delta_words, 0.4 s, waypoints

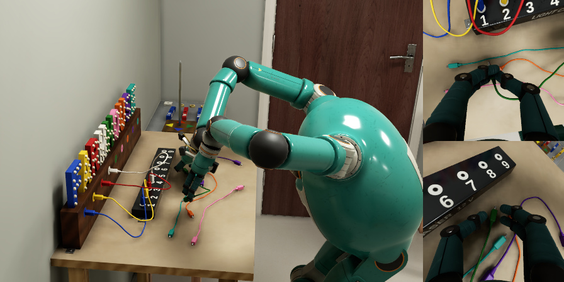R -67 858 1823, -27 70 66, 71 -31 63, 22, tips 0 -20 145, 12 19 147, -12 19 146. L -41 812 1525, -34 94 7, 36 6 93, 0, tips 0 9 144, 12 2 144, -12 -13 147. Base. Camera 1744, 1 39 92, 100 -3 0

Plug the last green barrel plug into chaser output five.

R right 1 down 15 away 1 ccw 2 open 1t500499501i500500500m500500500 L right 0t500489495i500504497m500513495 B500500500
